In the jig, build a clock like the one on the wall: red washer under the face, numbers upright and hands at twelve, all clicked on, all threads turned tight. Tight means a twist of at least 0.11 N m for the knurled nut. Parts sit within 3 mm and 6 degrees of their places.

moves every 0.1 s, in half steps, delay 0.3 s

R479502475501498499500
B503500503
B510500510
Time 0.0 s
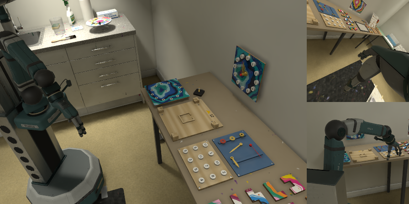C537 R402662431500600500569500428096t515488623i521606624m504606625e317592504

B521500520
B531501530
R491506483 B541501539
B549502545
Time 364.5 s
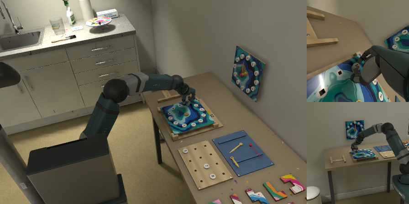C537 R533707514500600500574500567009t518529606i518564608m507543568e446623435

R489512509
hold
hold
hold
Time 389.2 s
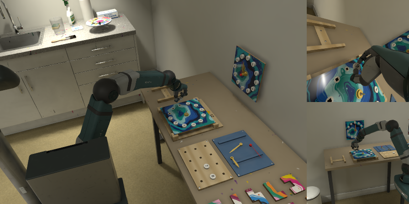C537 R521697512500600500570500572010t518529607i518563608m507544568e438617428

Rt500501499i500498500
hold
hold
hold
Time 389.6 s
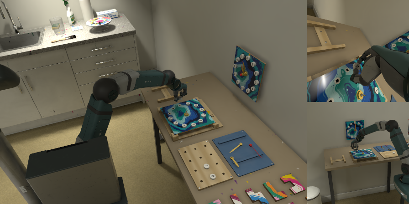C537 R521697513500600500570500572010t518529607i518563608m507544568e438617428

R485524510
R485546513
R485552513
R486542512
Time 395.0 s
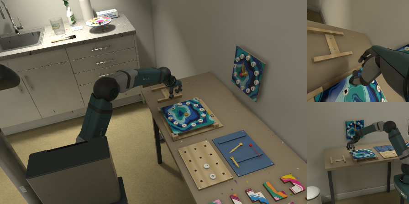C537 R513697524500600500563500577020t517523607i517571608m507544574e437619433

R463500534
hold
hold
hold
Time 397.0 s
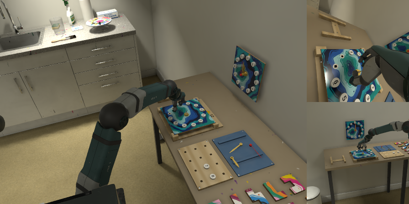C537 R518697489500600500555500583020t517523607i517571608m507544574e451622391

B428500500
B429500499
B432500499
B435500500
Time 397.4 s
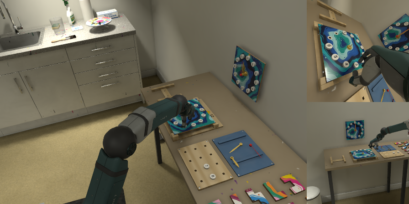C537 R527697459500600500555500583020t517523607i517571608m507544574e459622361

B439500500
B443500499
B448500499
B453500500
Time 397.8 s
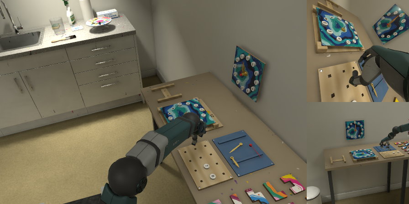C537 R535697431500600500556500583020t517523607i517571608m507544574e468622332

B460500500
B467500500
B474500500
B480500500
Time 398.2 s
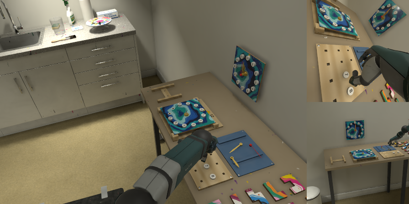C537 R542697408500600500556500583020t517523607i517571608m507544574e474622310

B488500500
hold
hold
hold
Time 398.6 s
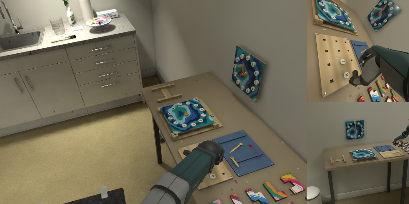C537 R545697397500600500556500583020t517523607i517571608m507544574e477622299

hold
hold
R481502509
hold
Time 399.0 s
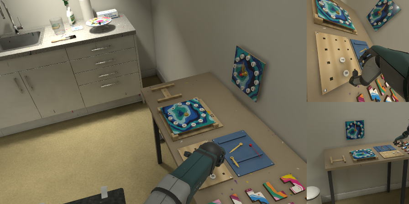C537 R545697396500600500556500583020t517523607i517571608m507544574e478622298

R479500511
hold
hold
hold
hold
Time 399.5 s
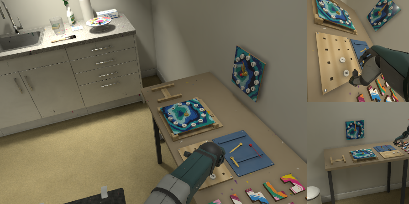C537 R545697396500600500556500583020t517523607i517571608m507544574e478622298

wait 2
R482522508t500502499i500498499
R483546506m500500498
R485566505m499500500
R483572503t500501500i500499500m500500498
R482562505t500500501i500500501m500500501
R483546506m500500501
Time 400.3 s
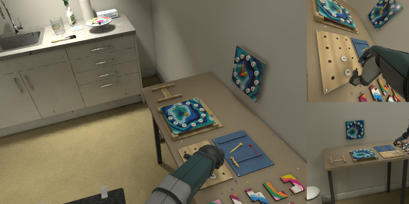C537 R545702396500600500556500583018t517524606i517570607m507544574e478623299

R483524509
hold
hold
hold
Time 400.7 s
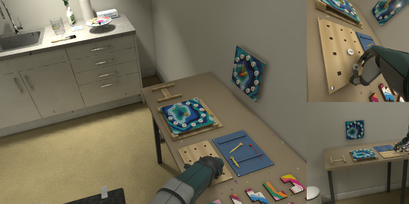C537 R545714395500600500556500583017t517525607i517569608m506544573e480625301

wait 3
Rt501505500i501495500
hold
Ri500495500
Rt499498500i500495500
Ri500495500
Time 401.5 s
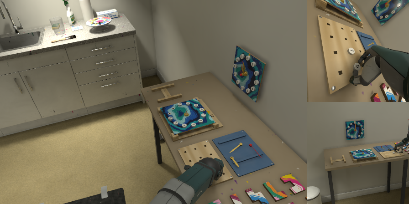C537 R545715395500600500556500583016t517525607i517569608m506544574e480626301

Ri501495500
Rt500502499i500499499
Rm500500497
Rt501505499i500499499
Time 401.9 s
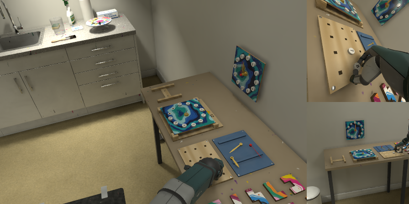C537 R545715395500600500556500583012t517526607i518563608m506544574e480626301

Rm500500497
Rm500500497
Rt500502499
hold
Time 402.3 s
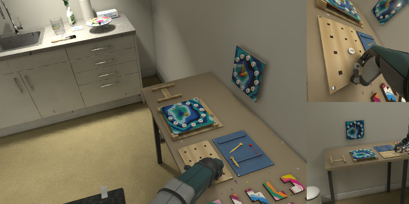C537 R545715395500600500556500583011t517527607i518563608m506544572e480626301

R483496509
R483488509
R483472509
R483454509
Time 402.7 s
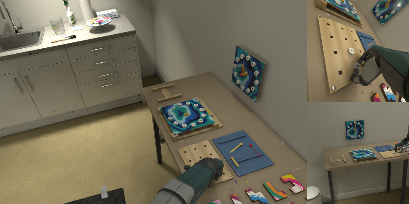C537 R545715395500600500556500583010t517529607i518563608m506544569e480626301

R482442508
R481438509
R478446506
R470462502
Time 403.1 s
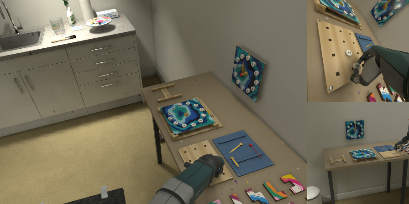C537 R545709395500600500556500583010t517529607i518563608m506544569e479624300

R469478501
hold
hold
hold
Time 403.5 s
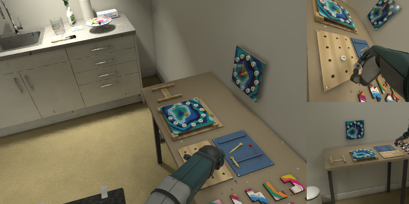C537 R544698394500600500556500583010t517529607i518563608m506544569e477621296

hold
B502500500
B508500500
Rt500500499i501496498m500500499 B517500500
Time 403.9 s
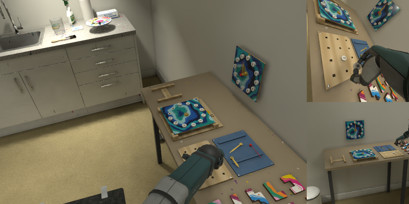C537 R543697393500600500556500583010t517529607i518563608m506544569e476620296

B526500500
B535500501
B542500501
B549500501
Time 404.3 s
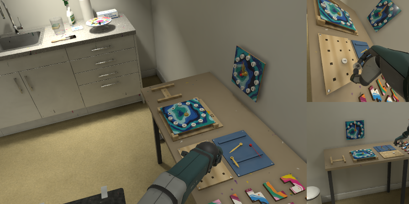C537 R542697398500600500556500583010t517528606i518563608m506544568e475620299

B556500501
B561500501
B565500501
B568500501
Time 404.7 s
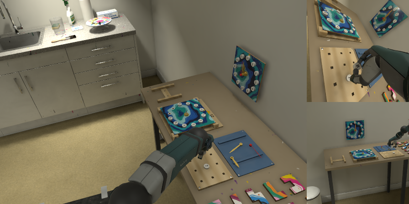C537 R537697416500600500556500583010t518528606i518562608m506544568e470620316

B570500501
B571500501
B570500501
B568500500
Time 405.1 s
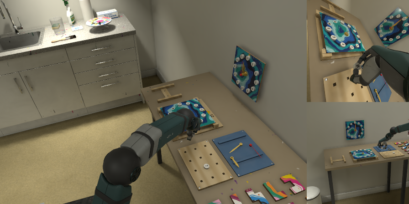C537 R528697444500600500555500583010t518528606i518562608m506544568e463620342

R481500509 B565500500
B562500501
B557500501
B550500501
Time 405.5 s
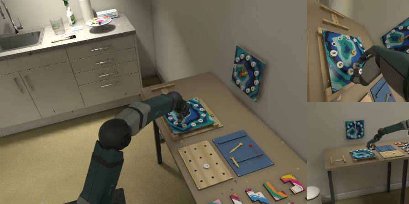C537 R520697473500600500555500583010t518528606i518562608m506544568e454620372

B543500501
B536500500
B528500500
B519500500
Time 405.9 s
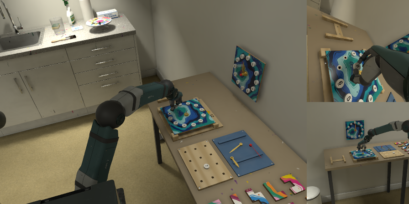C537 R513697496500600500555500584010t518528606i518562608m506544568e447620395

B510500500
hold
hold
hold
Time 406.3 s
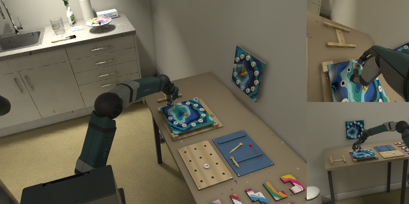C537 R510697506500600500555500584010t518528606i518562608m506544568e443620408

hold
R485526510
R490548510
R492554512
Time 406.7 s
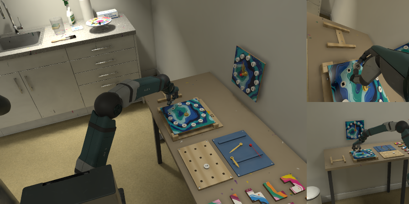C537 R509697507500600500555500584010t518528606i518562608m506544568e443620408

R488544510
R485526508
hold
R483500509
